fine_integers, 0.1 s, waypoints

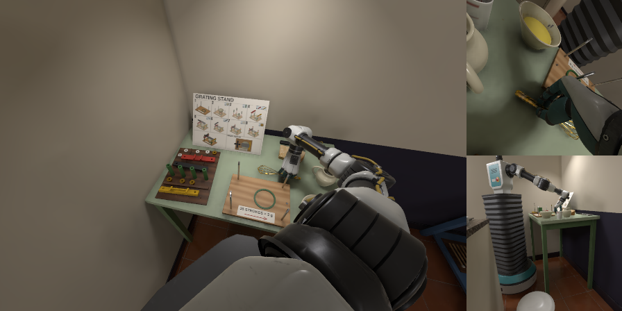R 253 -535 882, 14 -1 -99, -63 77 -10, 8, tips 16 32 125, 23 54 126, 4 55 125, -13 53 121, -28 50 110. Base. Head -36 49. Camera 53 -52 1548, 53 -38 -75, -59 -81 0
25316,-53544,88214,-10181,28328,-903,787,1582,3162,12501,2311,5395,12620,415,5503,12506,-1268,5274,12061,-2786,4970,10958,0,0,0,-6264,8512

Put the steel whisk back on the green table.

25316,-53544,88014,-10269,28350,-877,0,1637,4901,11970,2024,3930,12013,464,5140,12345,-1288,5224,12059,-2781,4968,10958,1,-1,2,-6232,8512
